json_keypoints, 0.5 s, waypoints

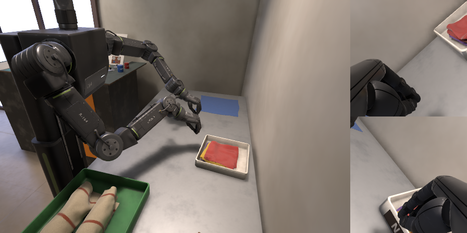R 531 68 888, 24 8 -97, 94 22 26, 0, tips 13 40 103, 19 47 106, 4 40 105, -11 42 102, -23 44 91. L 540 236 889, 25 -5 -97, -95 16 -25, 0, tips 13 -41 101, 19 -46 107, 3 -39 104, -10 -42 102, -23 -44 92. Base. Camera 494 -723 1383, -6 88 -48, 100 9 3
{"right": {"points": [502.0, 58.9, 1003.9, 522.0, 65.9, 885.4, 540.8, 70.3, 890.5], "thumb": [12.9, 39.8, 102.5], "index": [18.6, 46.5, 106.0], "middle": [3.6, 40.4, 104.6], "ring": [-10.7, 42.1, 102.3], "little": [-23.4, 43.7, 91.5]}, "left": {"points": [510.6, 241.4, 1004.8, 530.7, 237.5, 886.2, 549.8, 234.3, 891.2], "thumb": [12.8, -41.0, 101.2], "index": [19.4, -45.7, 106.6], "middle": [3.4, -38.8, 103.9], "ring": [-10.2, -42.4, 102.5], "little": [-22.9, -43.9, 91.5]}, "base": [0.0, 0.0, 0.000]}

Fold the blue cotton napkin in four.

{"right": {"points": [463.5, 121.0, 1008.1, 482.7, 127.9, 889.4, 501.0, 134.1, 894.4], "thumb": [12.7, 40.2, 102.3], "index": [17.6, 43.4, 105.4], "middle": [4.0, 40.6, 104.5], "little": [-23.4, 43.7, 91.4]}, "left": {"points": [462.4, 332.3, 1005.0, 482.0, 332.1, 886.2, 501.6, 332.1, 891.1], "thumb": [10.8, -38.0, 101.2], "index": [18.3, -42.8, 105.5], "middle": [3.3, -40.2, 104.5], "ring": [-10.2, -42.5, 102.5], "little": [-22.9, -44.0, 91.5]}, "base": [0.1, -0.1, 0.000]}
